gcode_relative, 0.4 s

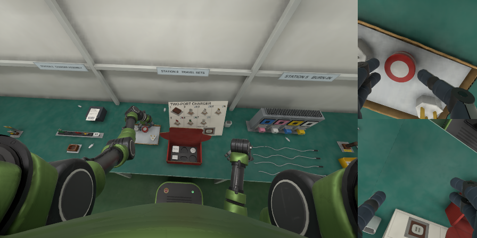R 359 -332 183, 0 0 -100, -57 82 0, 94, tips 0 -56 145, 12 55 147, -12 55 147. L 576 276 48, -2 6 -100, 26 -96 -6, 54, tips 0 9 145, 12 -62 147, -12 -62 147. Base. Camera 100 4 1013, 50 2 -86, 5 -100 0

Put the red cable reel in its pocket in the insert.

T1 G91 G1 X0.0 Y0.0 Z0.0 A0.0 B0.0 C0.0 S94.0
T2 G91 G1 X0.0 Y0.4 Z-12.3 A0.0 B0.0 C0.0 S54.2
